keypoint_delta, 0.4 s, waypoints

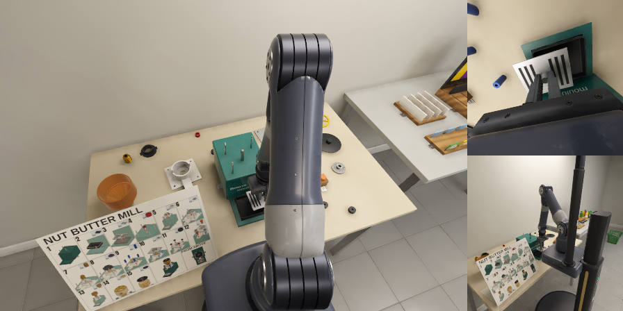R 106 774 402, 0 100 0, -95 0 -30, 13. Base. Head -17 53. Camera 850, 0 80 61, 100 0 0

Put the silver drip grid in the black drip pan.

R465512489494499498503499501 B500500500
